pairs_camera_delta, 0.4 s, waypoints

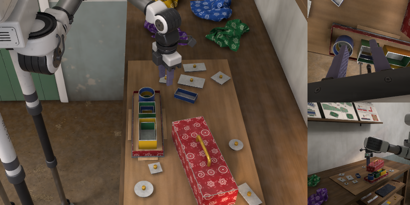R 41 -84 1347, -1 72 69, 49 60 -63, 38. Base. Camera 1037, 0 -72 -69

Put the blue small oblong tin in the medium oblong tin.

position x=+69 y=-32 z=+46 rotation rx=+0.3 ry=-14.9 rz=-13.9 grip=+8 | base forward=+0 left=+0 turn_left=+0.0
